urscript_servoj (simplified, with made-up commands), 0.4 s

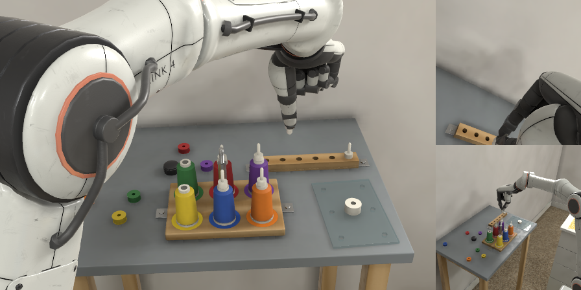R joints 29 20 85 12 41 -43, 715 -283 154, 10 -2 -99, 98 -18 11, 0, tips 21 55 176, 24 75 179, 9 63 89, -14 59 80, -31 59 73. Torso joints 342. Camera -87 -207 627, 83 6 -55, 4 -100 -5
servoj([0.5069, 0.3492, 1.4897, 0.2025, 0.7107, -0.7525])
rq_move(255)
set_thumb([0.021, 0.055, 0.176])
set_index([0.024, 0.075, 0.179])
set_middle([0.009, 0.063, 0.089])
set_ring([-0.014, 0.059, 0.080])
set_little([-0.031, 0.059, 0.073])
set_torso([0.342])

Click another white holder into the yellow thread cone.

servoj([0.4150, 0.1066, 1.7124, 0.0923, 0.7147, -0.5894])
set_thumb([0.024, 0.069, 0.171])
set_index([0.026, 0.061, 0.173])
set_ring([-0.015, 0.061, 0.079])
set_little([-0.030, 0.059, 0.073])
